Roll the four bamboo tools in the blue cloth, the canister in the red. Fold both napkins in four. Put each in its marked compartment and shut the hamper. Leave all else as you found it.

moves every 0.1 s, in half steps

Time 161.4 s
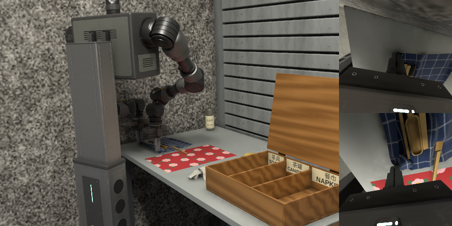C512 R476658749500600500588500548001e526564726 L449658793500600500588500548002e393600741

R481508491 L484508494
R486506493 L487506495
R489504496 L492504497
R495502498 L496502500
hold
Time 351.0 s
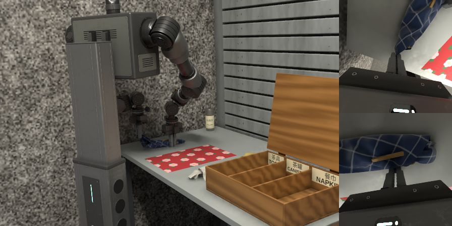C512 R497661775498600505583499555007e526570720 L451644769498600499565501424002e395598722

hold
hold
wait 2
R500496500
R499490498 L500500500502500499500
R502488499500498500500
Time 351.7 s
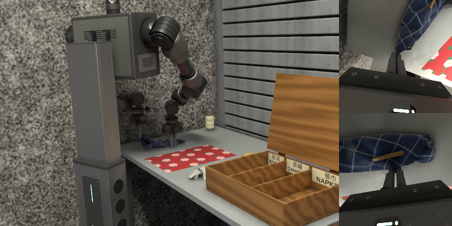C512 R497660774498600505583499555007e527570720 L451644769498600500565501424002e394598722

R500488500 L500500500501500497500
R500488500500498500500
R500488500 L501500502
R500488500499496498500 L501500502502498499500
R501488502 L501498502
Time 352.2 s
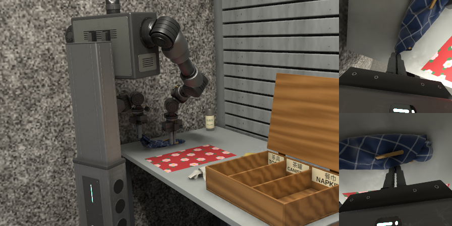C512 R497657775498600505582499557007e528569721 L452644769500600501565501424002e394598722

R501488502500496500500
R501488502500496500500 L502498499
R501488502500496500500 L502498499
R501488502500496500500 L503498501501498497500
R501490502500496500500
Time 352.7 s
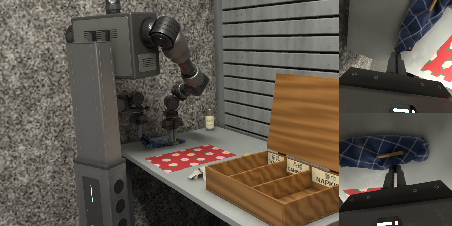C512 R497654775498600505580499560007e529567721 L452644770500600501566501425002e393598722

R500490504500496500500 L500498500
R500488504500496500500 L500498500
R500488504500496500500
R502488504500494500500 L503498501502498499500
R500488504498494501500
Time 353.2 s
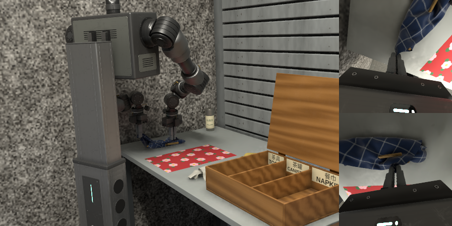C512 R497651776498600505578499563007e529566722 L452644770501600502567500425002e393599722

R500490504498494501500 L501496502
R500490504500494500500
R500490504 L503498501
R501488506500496500500 L502498499
R501488506500494500500 L502498499502498499500
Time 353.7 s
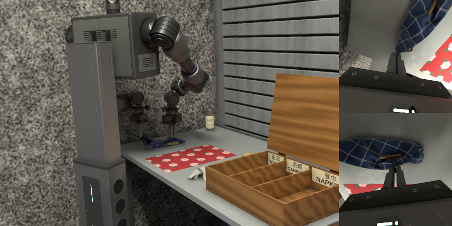C512 R497649777498600504575499567007e529564724 L453643770501600502567501426002e393599722

R501490506500494500500 L503498501
R500490504500494500500 L501498502
R500490504500494500500 L501496502
R502490505500494500500
R501490506500496500500 L503496501501498497500
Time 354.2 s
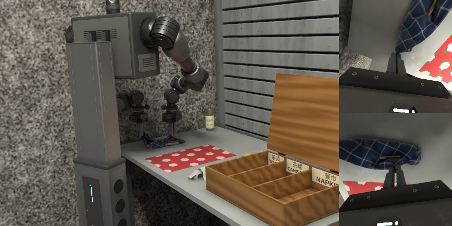C512 R498646779497600504571499571007e530562726 L453642770502600503567501426002e393599723

R501490506500496500500 L503496501
R501490506500494500500 L501496502
R501490506500494500500
R501490506500494500500 L501496502
R501490506500494500500 L501496502
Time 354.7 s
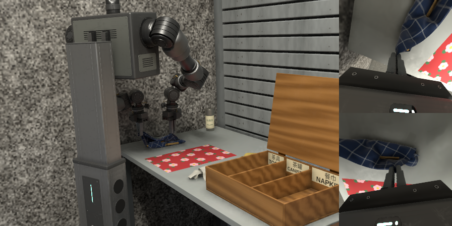C512 R498643781497600504567499574007e530560727 L453641771503600503568500427002e394599722

R501490506500494500500 L501496502502498499500
R501488506500496500500 L501496502
R501488506500496500500e503486512 L501496502
R499490507500494500500e503484512 L503496501
R499490507500494500500e500486511 L503494501
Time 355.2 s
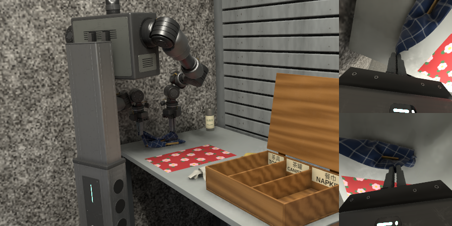C512 R498641782497600504564499577007e530558730 L454641771503600504569501427002e394599722

R501490506500494500500e500486509 L501494502502498499500
R501490506500492500500e501486508 L501496502
R500490504500492500500e501488508 L501496502
R500488504500494500500e500488511 L501496502
R501488506500494500500 L501494502501498497500
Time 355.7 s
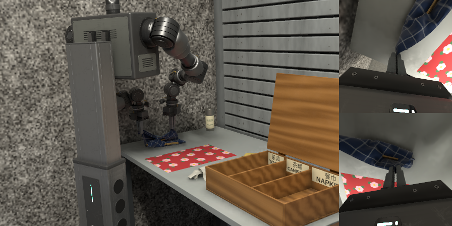C512 R498638784497600504559499581007e530554732 L454639772504600505569501428002e394599723

R501490506500494500500 L503496501
R501490506500494500500 L503496501
R501490506500492500500 L501494502
R501490506500490500500e500482511 L501494502502498499500
R501490506500490500500e499480513 L501496502
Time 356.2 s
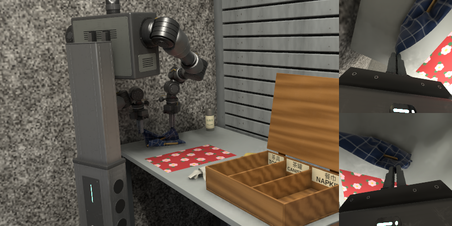C512 R498636786497600503553499585007e530551734 L454638772505600506570501429002e394599722

R499490507500492500500e499482512 L502496504502498499500
R499490507500492500500e499484512 L500494504
R499490507500492500500 L501494502502498499500
R500492504500492500500 L500496500
R501494502
